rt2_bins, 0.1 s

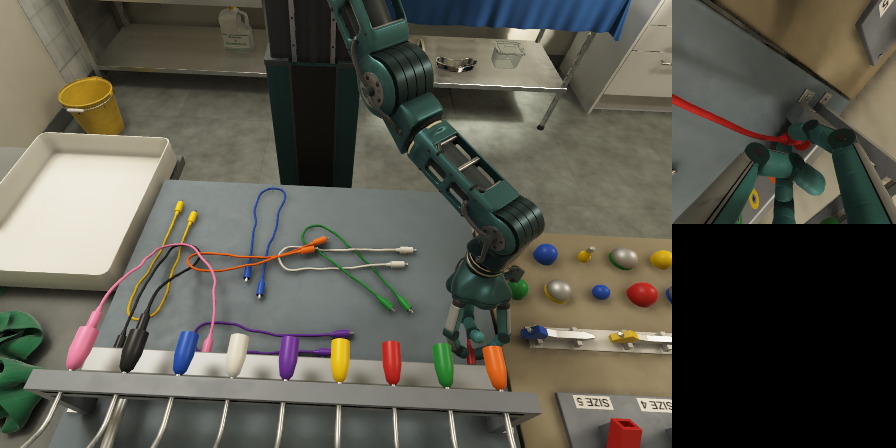R 550 299 905, 61 0 -79, 79 0 61, 21, tips 0 30 106, 12 7 150, -11 6 149. Base. Camera 780 67 1526, -61 0 -79, -3 100 3

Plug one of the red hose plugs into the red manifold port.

0 128 127 128 128 128 128 244 128 128 128 128 128 128 128 128 128 128 128 128
